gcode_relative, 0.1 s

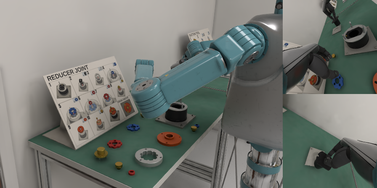R 562 -107 111, 0 0 -100, 99 -16 0, 0, tips 15 35 124, 16 54 126, 6 45 63. L 452 223 102, 0 1 -100, -75 66 1, 50, tips 15 -14 124, 21 -79 125, 4 -79 125. Base. Camera -364 1022 589, 68 -64 -36, -68 -73 3

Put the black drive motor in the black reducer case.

T1 G91 G1 X0.0 Y2.4 Z1.5 A0.0 B0.0 C-0.8 S0.0
T2 G91 G1 X0.0 Y0.0 Z0.0 A0.0 B0.0 C0.0 S49.9
